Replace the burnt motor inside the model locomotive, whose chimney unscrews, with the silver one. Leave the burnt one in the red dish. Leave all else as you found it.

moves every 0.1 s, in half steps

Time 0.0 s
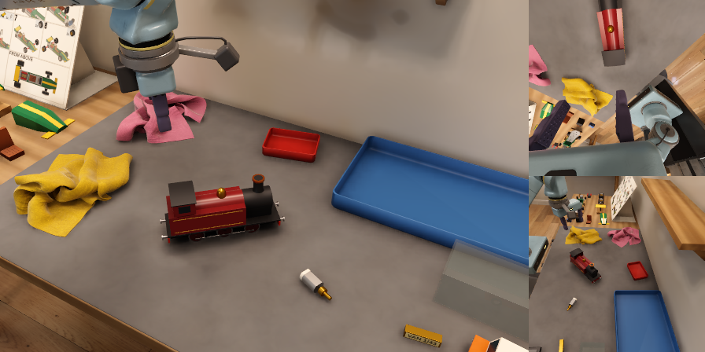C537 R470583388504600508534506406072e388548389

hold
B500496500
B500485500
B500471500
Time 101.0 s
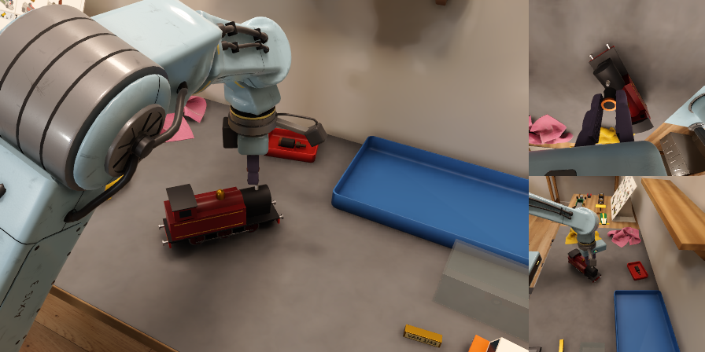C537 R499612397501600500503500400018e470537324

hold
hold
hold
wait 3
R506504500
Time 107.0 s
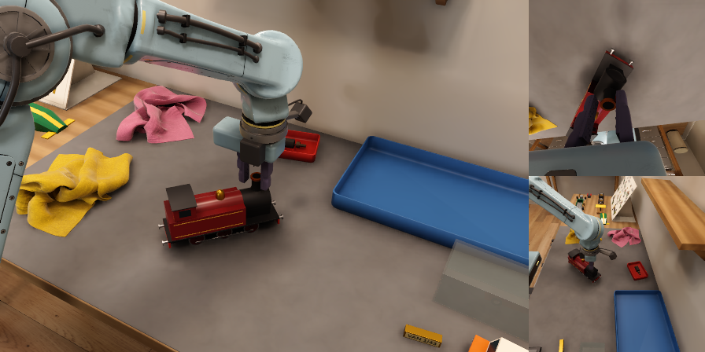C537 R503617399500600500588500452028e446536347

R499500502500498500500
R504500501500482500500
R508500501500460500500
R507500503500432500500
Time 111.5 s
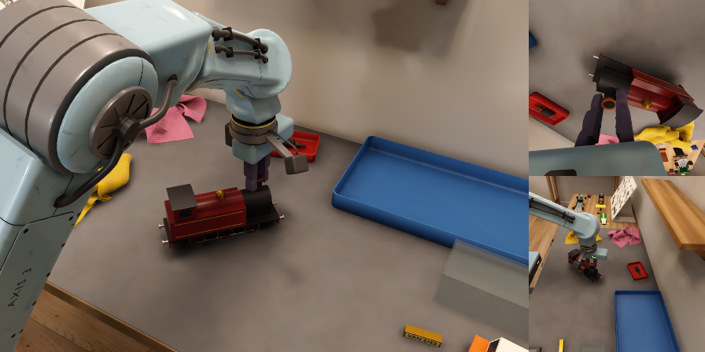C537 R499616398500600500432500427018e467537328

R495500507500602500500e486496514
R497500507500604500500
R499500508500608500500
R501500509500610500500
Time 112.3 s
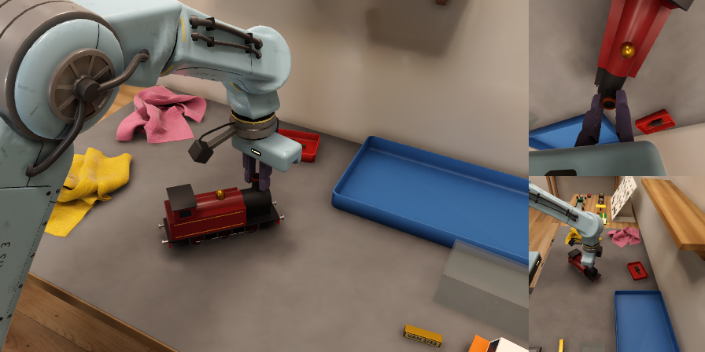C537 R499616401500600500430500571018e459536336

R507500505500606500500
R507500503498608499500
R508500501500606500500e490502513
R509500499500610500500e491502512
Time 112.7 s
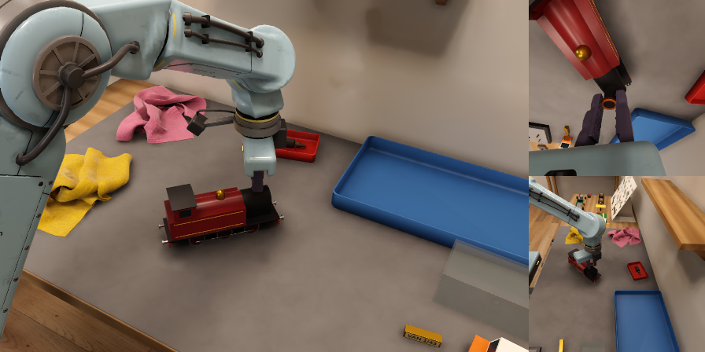C537 R501616402500600500503500600018e456536339

R508500497500610500500e489502513
R506500496500610500500
R506500496500612500500
R504500495500608500500
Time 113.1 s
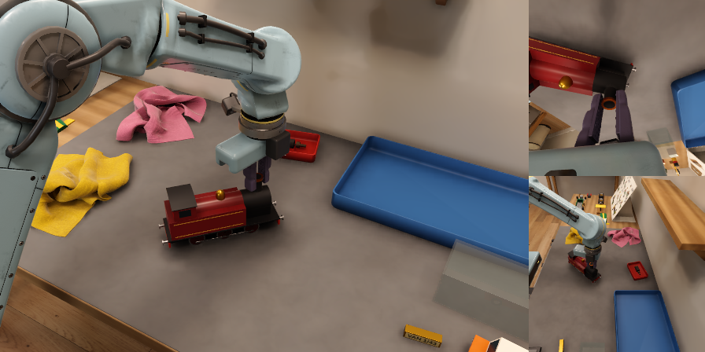C537 R502616401500600500569500573018e453536342

R503500493500610500500
R502500490500610500500
R499500491500606500500
R498500493500594500500
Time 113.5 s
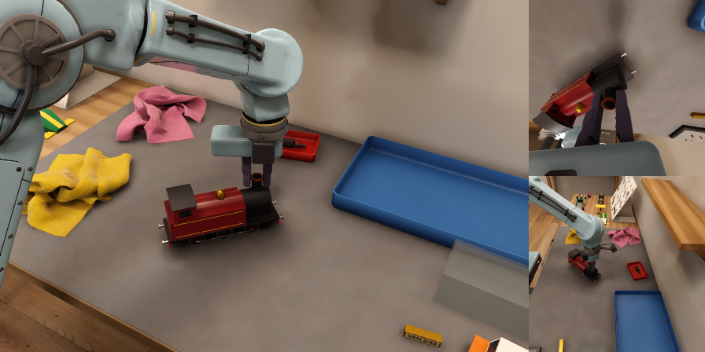C537 R503616400500600500599500488018e449536345

R498500495500576500510
R500500496500546500509
R501500498500518500500
hold
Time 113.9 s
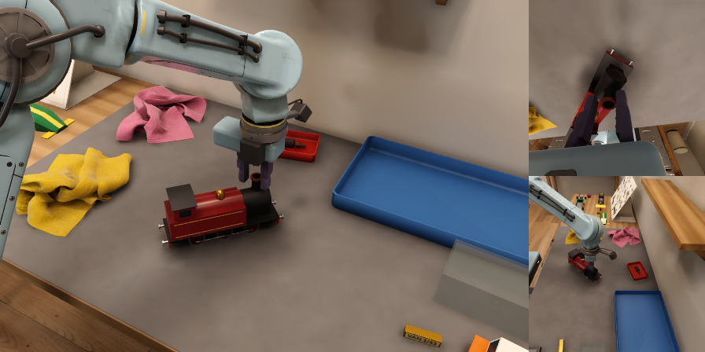C537 R503616399500600500588500452028e446536347

R500500500500498500500
R502500501500482500500
R508500501500464500500
R509500504500434500500e522500489
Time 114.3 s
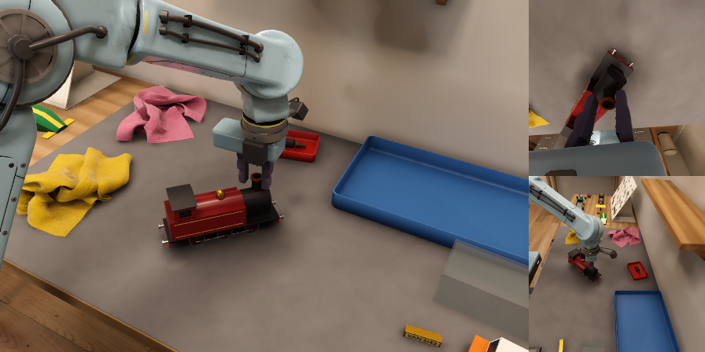C537 R503616399500600500593500464028e447536346

R504500510500406500500e525500486
R499498513500392500500e522502487
R497500514500388500500e520502488
R496500511500392500500e519502490
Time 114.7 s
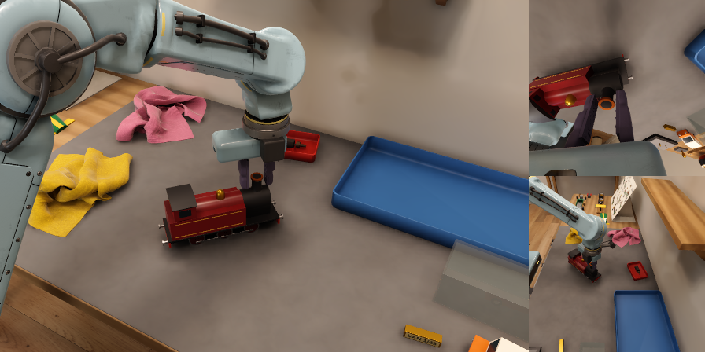C537 R503616401500600500592500539028e452537344

R494500510500390500500e517502490
R490500509500390500500e515500489
R489500506500390500500e514498486
R488500504500390500500e514498486
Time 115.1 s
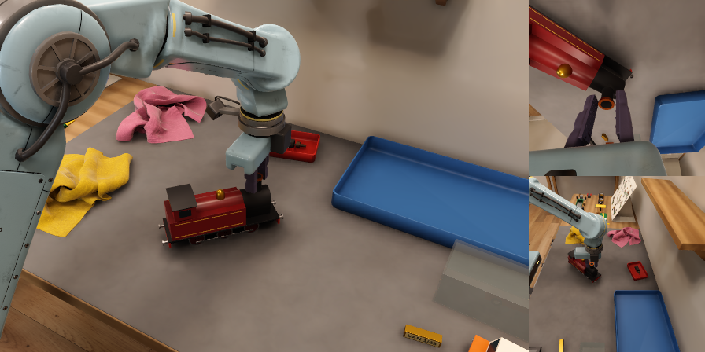C537 R502616403500600500532500595028e456537341

R487500501498392499500e513498484
R488500497498392499500
R489500496500390500500
R488500493500388500500
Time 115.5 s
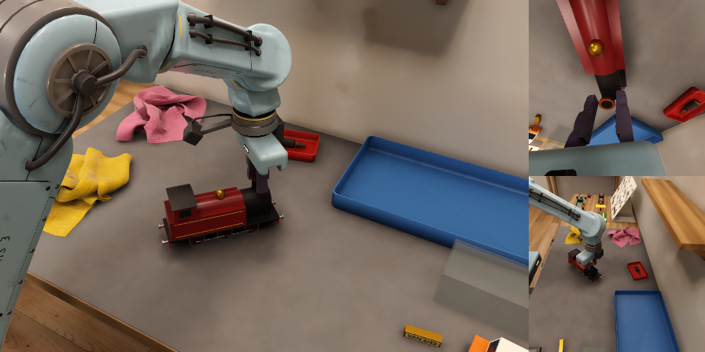C537 R499616403500600500452500588028e459536337

R488500491500392500500
R494500489499392502500
R496500488499392502500
R496500488500394500500
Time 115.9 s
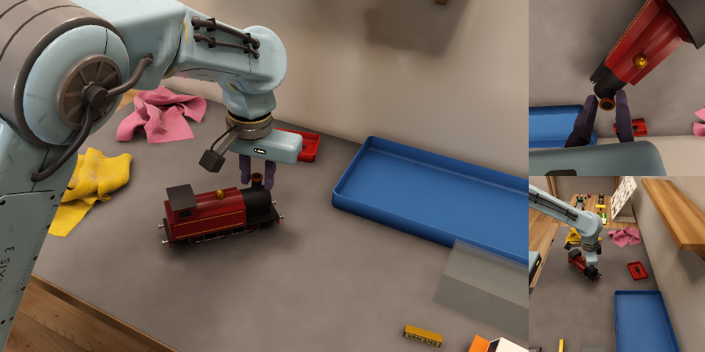C537 R497616401500600500403500525028e462536333

R498500488500394500500
R503500488500396500500
R504500489500396500500e524504477
R506500490500396500500e527508476
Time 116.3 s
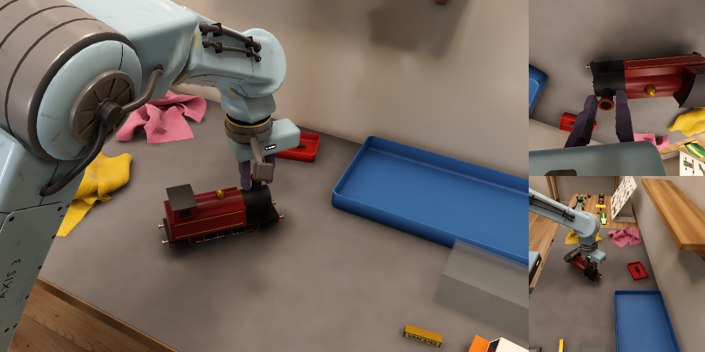C537 R497616398500600500415500447028e465536328

R510500491500396500500
R511500494500394500500
R510500496499402502500
R510500497499418502500
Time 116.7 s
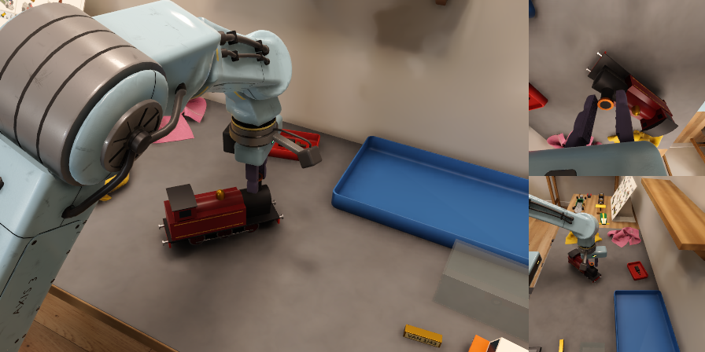C537 R500616396500600500476500403028e471538325

R507500498500442500500
R503500499500472500500
hold
hold
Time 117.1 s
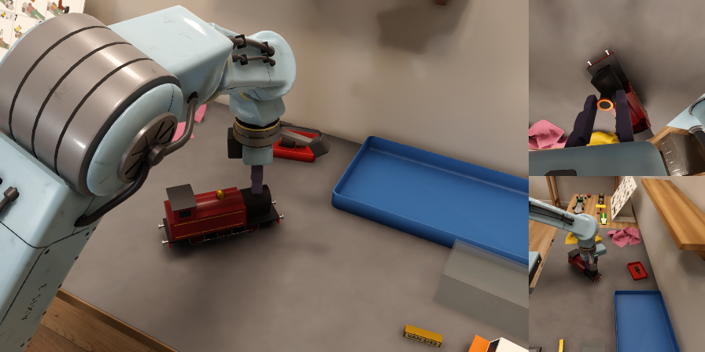C537 R501616396500600500503500400028e473539324

hold
R500500504500500500497
R499500508500500500472
hold
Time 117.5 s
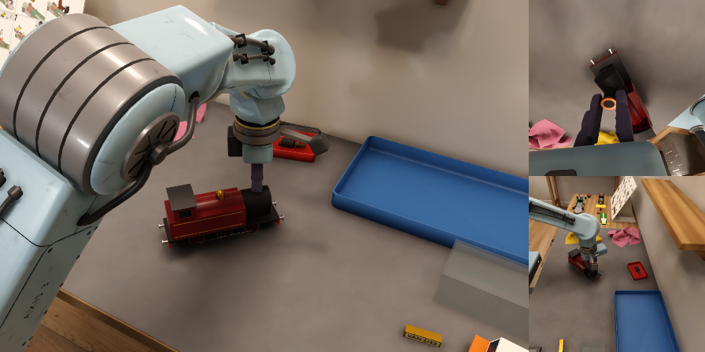C537 R500616397500600500503500400019e473539324

hold
hold
R500502500500504500500
R497502501500528500500
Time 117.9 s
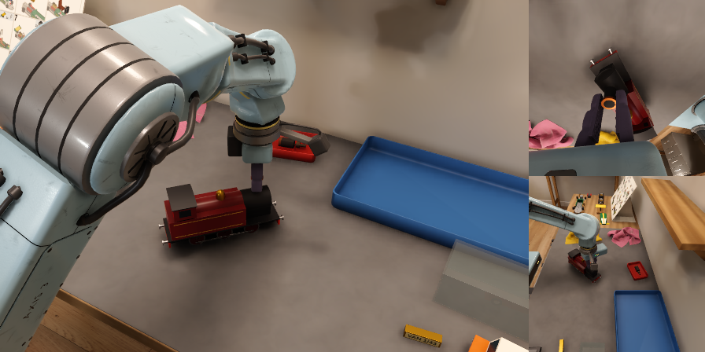C537 R500616397500600500499500400018e473539325

R496502500500556500500
R493502502500580500500
R492502503500596500500
R494502504500602500500
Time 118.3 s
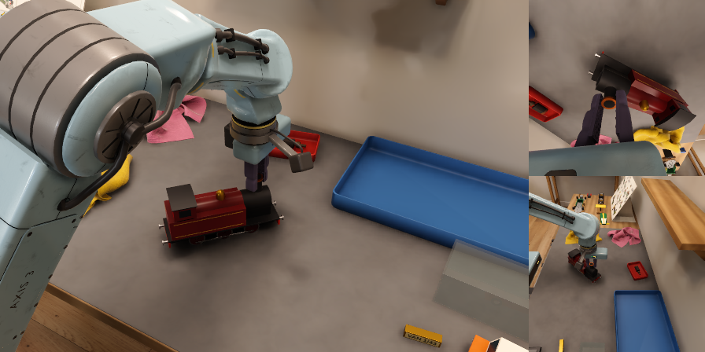C537 R499616398500600500440500420018e468537327

R493502506500602500500e484494513
R495502507499604497500
R497502507499604497500
R499502508500606500500
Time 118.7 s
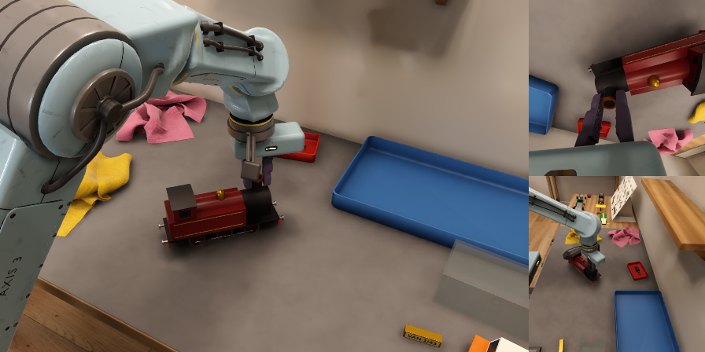C537 R498616399500600500401500487018e464536330

R501502509500608500500
R501500509500608500500
R503500508500606500500
R503500508501608498500
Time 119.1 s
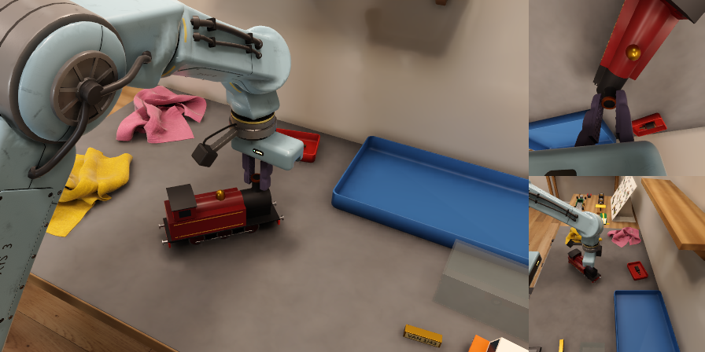C537 R499616401500600500422500563018e460536335

R506500507501608498500
R507500505500608500500
R507500503500606500500e492502514
R508500501500608500500e493502512
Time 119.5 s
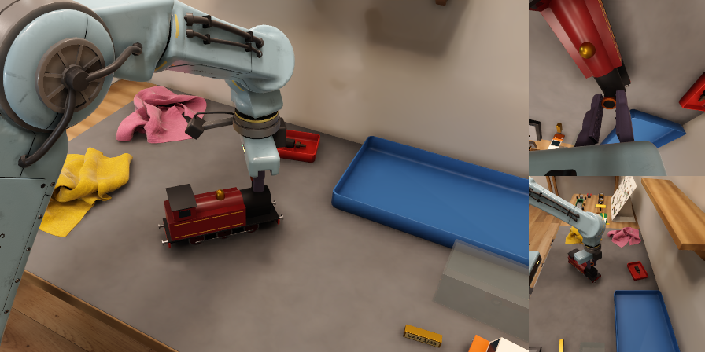C537 R500616402500600500493500600018e457536338

R509500499500608500500
R507500498500608500500
R508500497500608500500
R507500494500612500500
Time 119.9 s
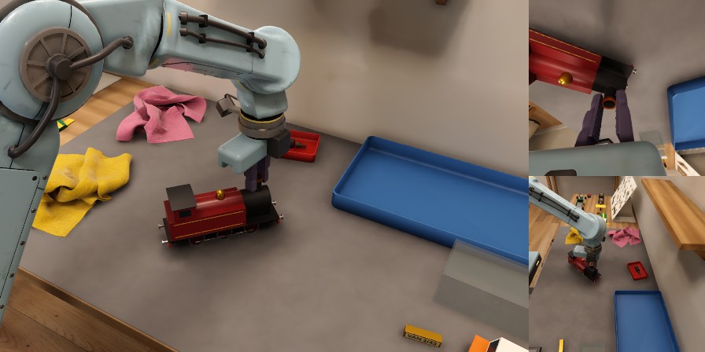C537 R502616402500600500569500572018e454536342

R505500493500612500500
R503500493500612500500
R503500493500612500500
R501500492500604500500
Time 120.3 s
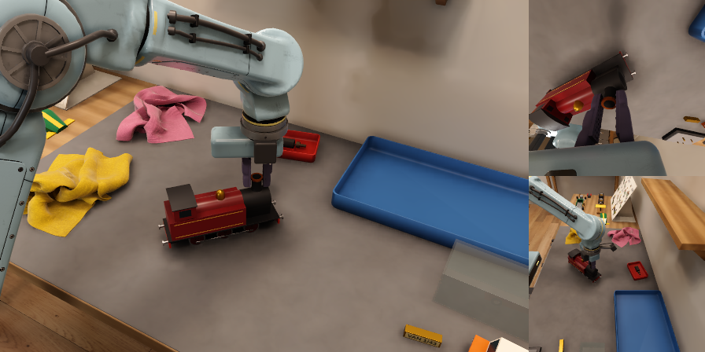C537 R503616400500600500600500496018e450536345

R498500493500592500500
R498500495500574500510e488500504
R499500497500544500509
hold
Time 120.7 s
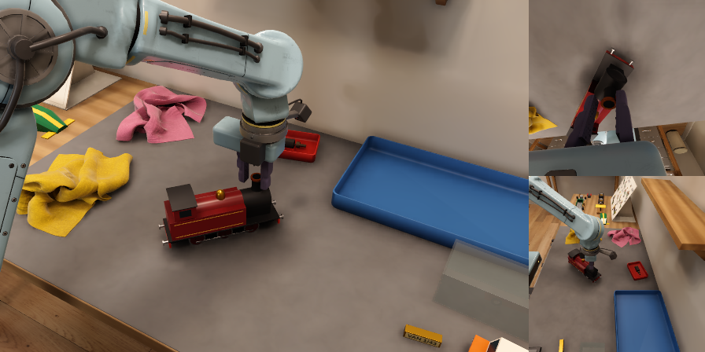C537 R503616399500600500588500452028e447536346

R500500500
R500500500500496500500
R504500500500482500500
R508500501500462500500
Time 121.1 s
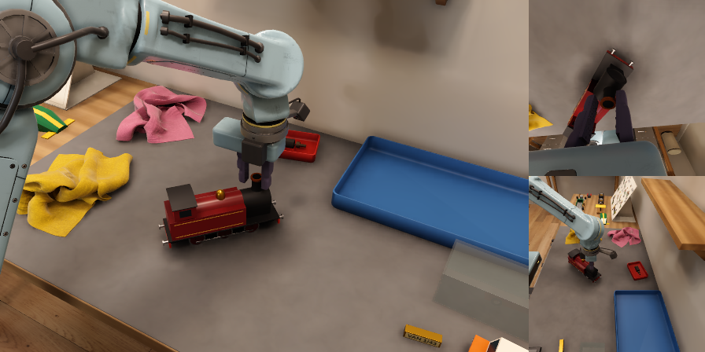C537 R503616399500600500592500461028e447536346

R507500505500430500500
R504500510500404500500
R502500512500392500500
R497502512500390500500
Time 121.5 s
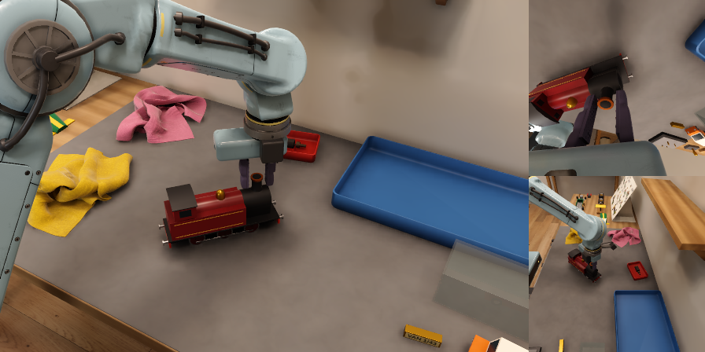C537 R504617401500600500595500532028e451537345

R493500512500388500500
R492500510500392500500
R491500507500390500500e519498484
R489500506500392500500e520498482
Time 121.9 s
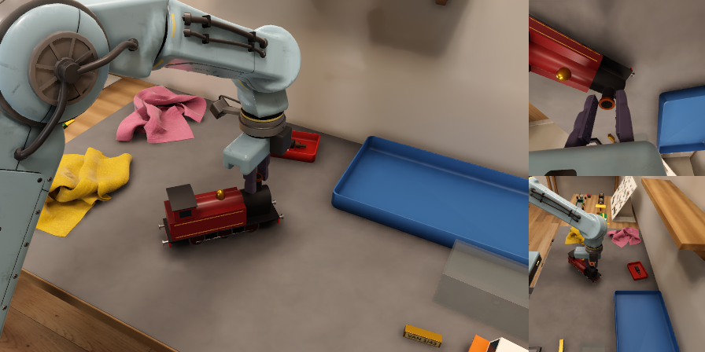C537 R502616403500600500541500591028e455537342

R488500504500392500500
R487500501500390500500
R488500497500390500500
R489500496500390500500
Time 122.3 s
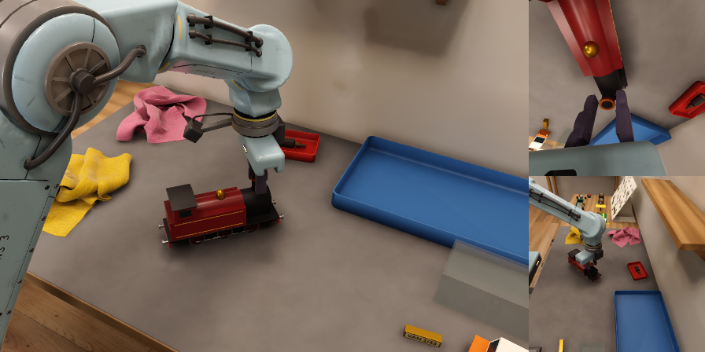C537 R499617403500600500459500591028e458536338

R488500493500390500500
R490500492500392500500
R494500489500392500500
R496500488500392500500
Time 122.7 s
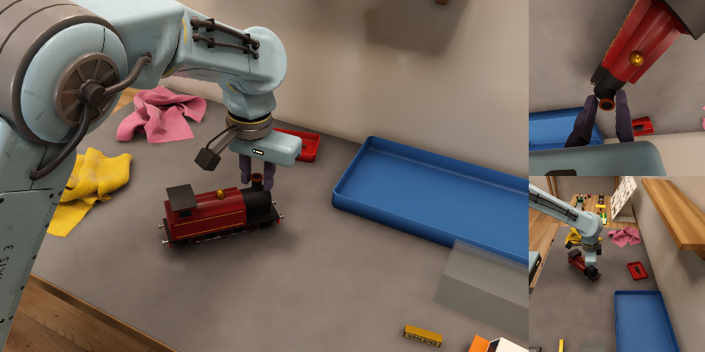C537 R497617401500600500405500533028e461536334

R496498488500392500500e518500475
R498500488500394500500e520502476
R503500486500398500500e519502480
R504500489500394500500e521504480
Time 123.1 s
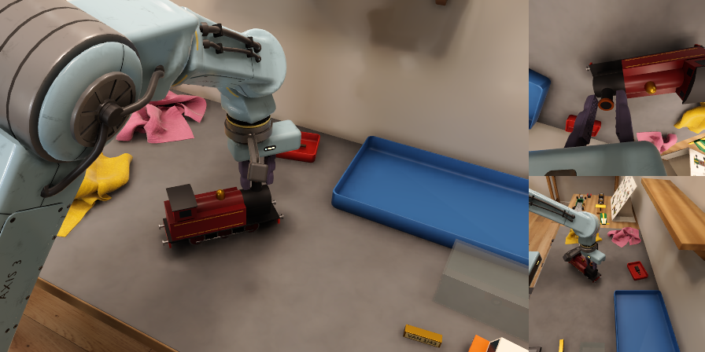C537 R497616398500600500411500455028e465536329

R506500490500396500500
R508502490500394500500
R511500494500394500500
R510500496500404500500
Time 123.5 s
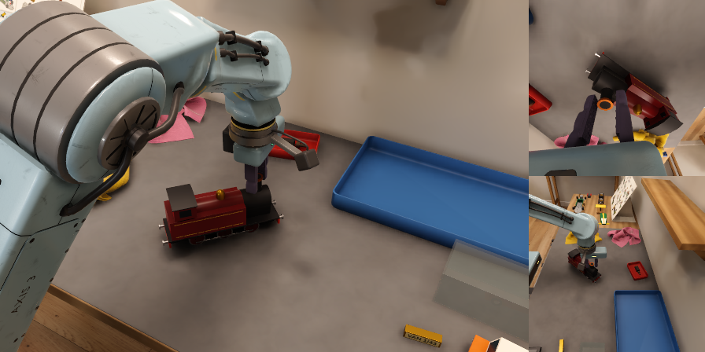C537 R499616397500600501470501405028e469537325

R510500497500420500500
R507500498498446499500
R502500501500474500500
R500500500
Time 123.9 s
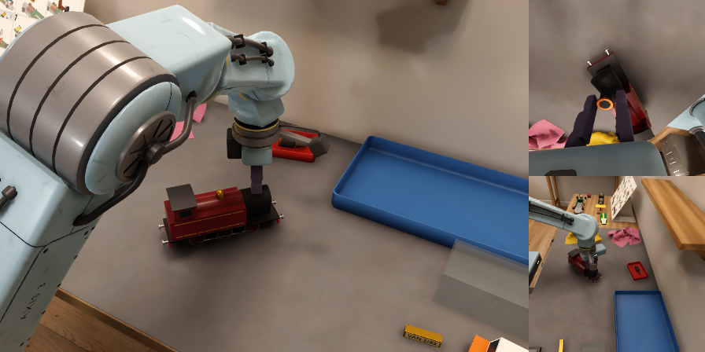C537 R500616396500600501504501400028e472538324

hold
hold
R500500504500502500497
R501498509500500500472
R499498508
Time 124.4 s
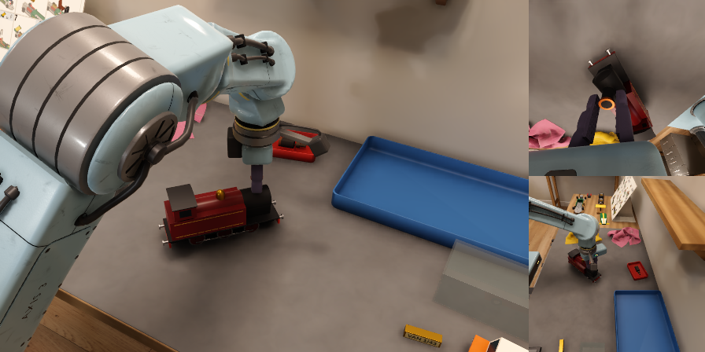C537 R501616397500600501503501400020e473539324

hold
hold
R498500499500506500500
R496500499500530500500
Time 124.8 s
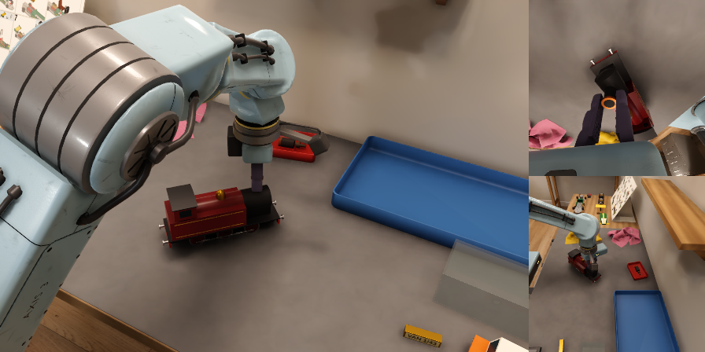C537 R500616398500600501501501400018e472539325

R496500500500556500500
R493500502500580500500e487494510
R492500503500596500500
R493500506500600500500
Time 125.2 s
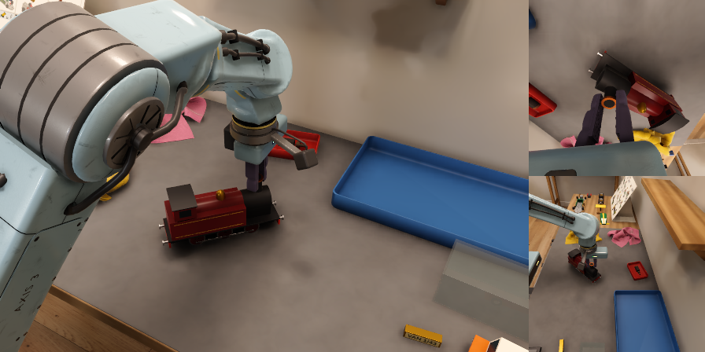C537 R499616398500600501448501414018e469537326

R493500506500604500500
R495500507500602500500
R497500507500604500500
R499500508500608500500
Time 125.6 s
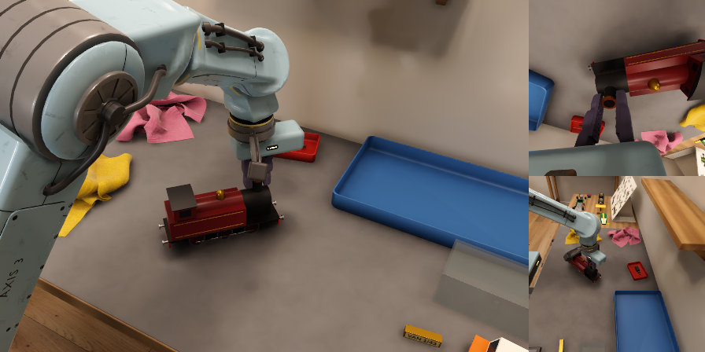C537 R498616399500600500403500478018e464536331

R499500508500606500500
R501500509500610500500
R503500508500608500500
R504500506500608500500e490502515
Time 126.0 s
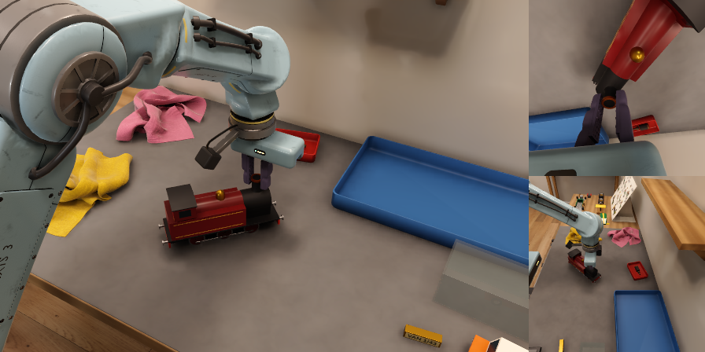C537 R499616401500600500417500556018e460536335

R506500507500606500500
R507500505500608500500
R507500503500608500500
R508500501500608500500
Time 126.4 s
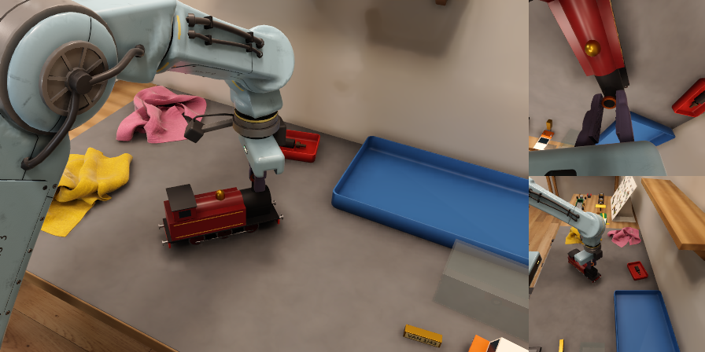C537 R500616402500600500483500598018e457536338

R509500499500610500500
R508500497500608500500
R508500497500608500500
R507500494500610500500
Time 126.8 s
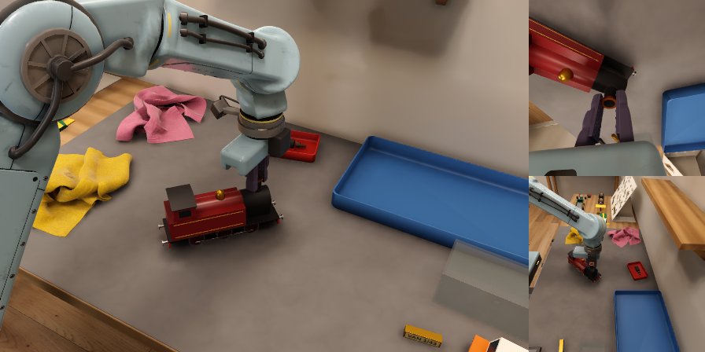C537 R502616402500600500561500579018e454536342

R505500493500610500500e486500507
R503500493500608500500e486500507
R503500493500608500500e483498510
R501500492500606500500e480498512
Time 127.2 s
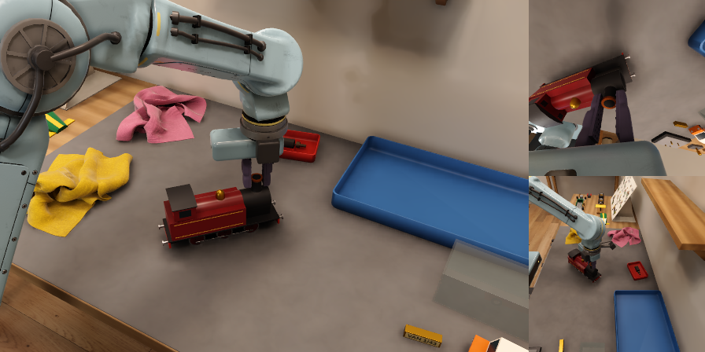C537 R503616400500600500598500518018e450536344

R499500491498594499500e483498510
R498500493498576499510e486500509
R500500496500546500509
R500500500500518500500
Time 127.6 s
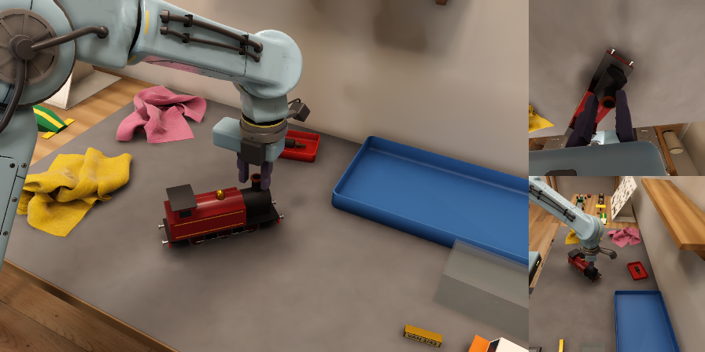C537 R502616399500600500589500454028e447536346

R500500500
R500500500500498500500
R504500500500484500500
R508500501500464500500
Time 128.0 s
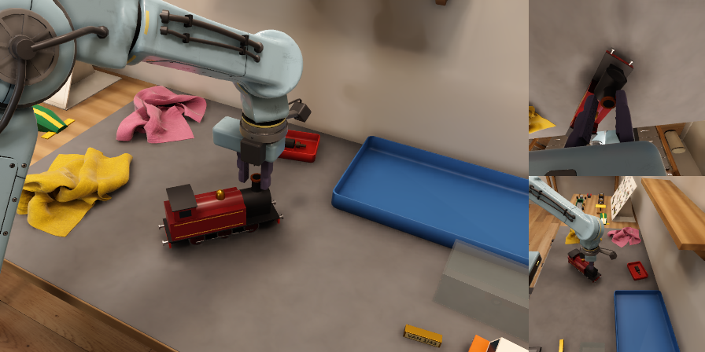C537 R503616399500600500589500454028e448536346

R507500505500434500500
R503500510500406500500
R500500511500394500500
R497500512500390500500
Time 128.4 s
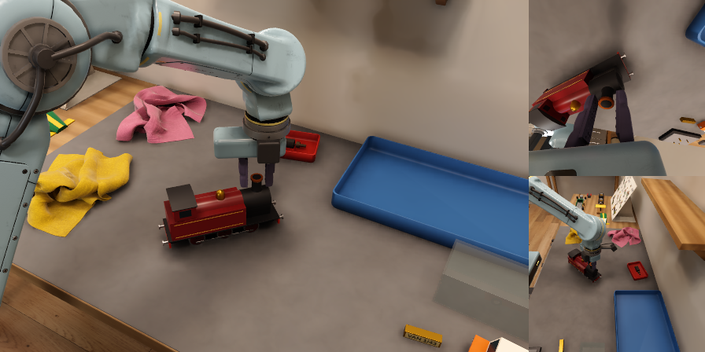C537 R504616400500600500600500509028e451536344

R495500513500390500500
R493500512500390500500
R490500509500390500500
R490500504500392500500
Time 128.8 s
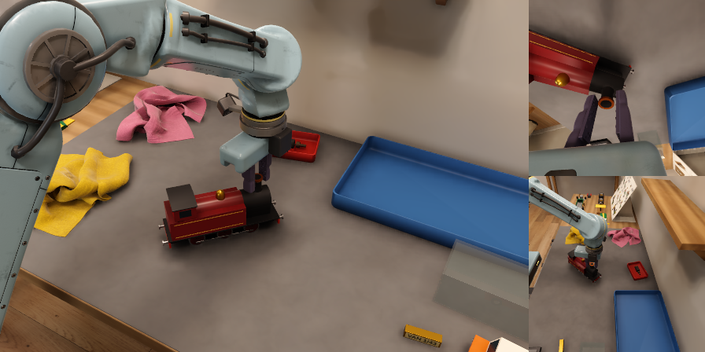C537 R502616403500600500552500585028e455537342

R488500504500390500500e518500481
R487500501500390500500e519500480
R488500497498390499500e516498482
R487500495498388499500
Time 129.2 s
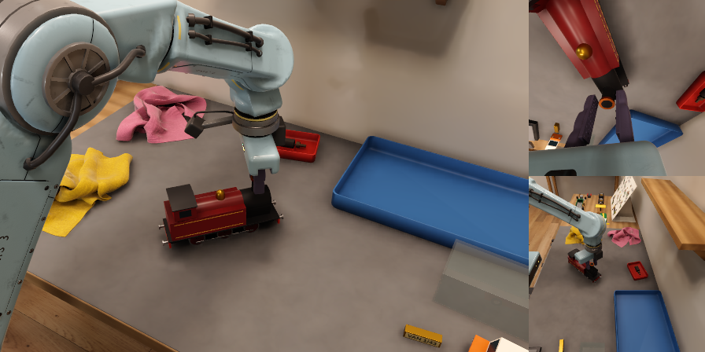C537 R499616403500600500472500596028e458536338

R488500493499390502500
R490498492499392502500
R493500491500390500500
R496500490500394500500
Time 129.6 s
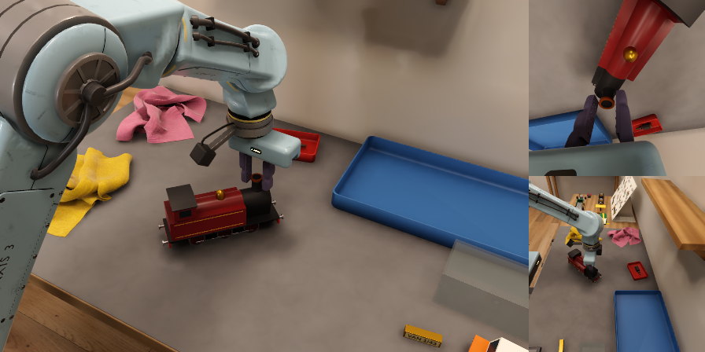C537 R497616401500600500410500543028e461536334

R496500488500396500500
R501500487500396500500
R503500488500396500500
R504500489500394500500e525504475
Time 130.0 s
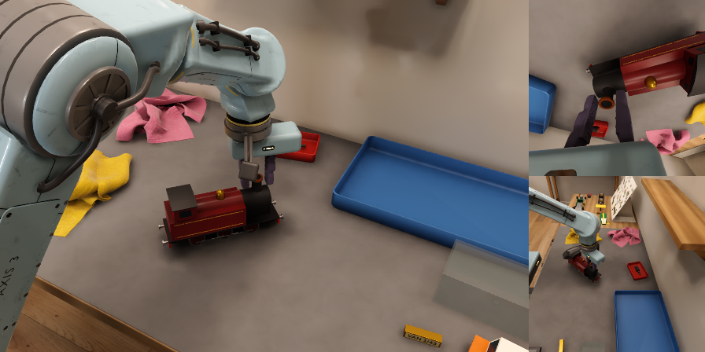C537 R497616399500600500406500466028e464536330

R506500490500394500500
R510500491499396502500
R509500493499396502500
R511500494500402500500
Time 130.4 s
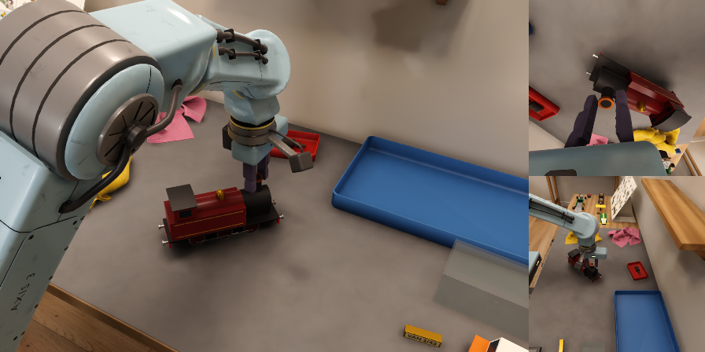C537 R499616397500600500459500409028e470537325

R510500497500420500500
R506500500500440500500
R503500499500470500500
hold
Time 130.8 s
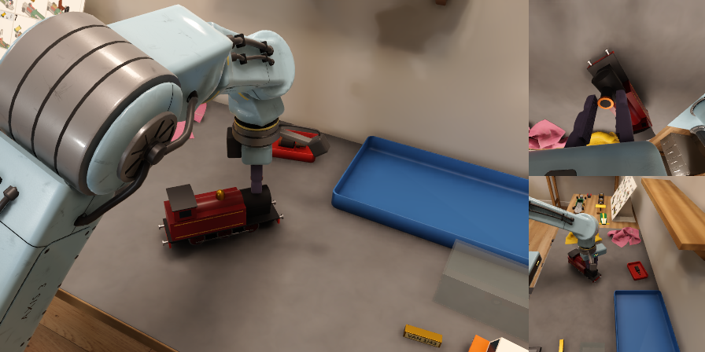C537 R500616396500600500502500400028e473538324

hold
hold
R500504504500502500497
R501506509499500502472
R502504507
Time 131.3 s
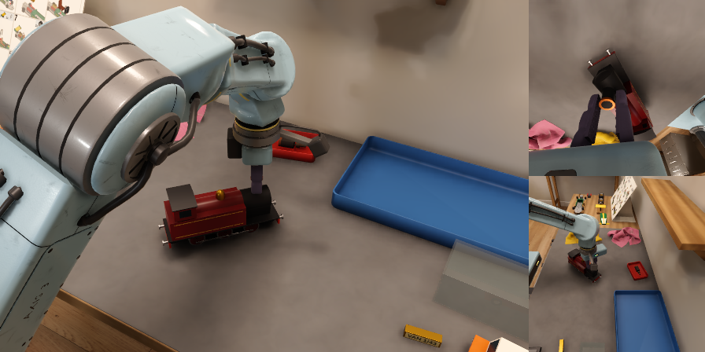C537 R500617397500600500503500400019e473539325

R501502503500500500500
hold
R500502500500506500500
R498502499500528500500
